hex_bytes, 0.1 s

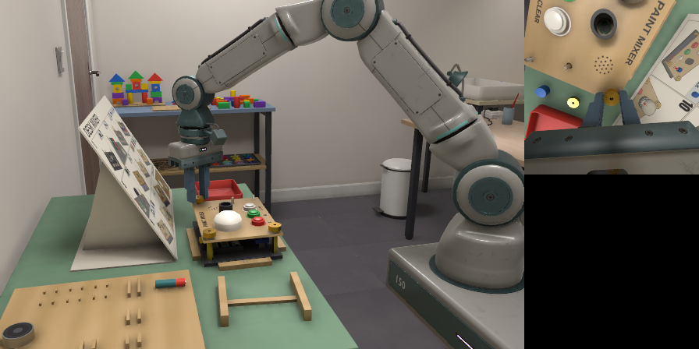R -140 347 1000, 0 100 1, -71 0 -70, 23. Base. Camera 423, 0 29 96, 100 0 0

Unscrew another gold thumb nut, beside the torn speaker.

7FF8008007FA80CAB3A6D800800800
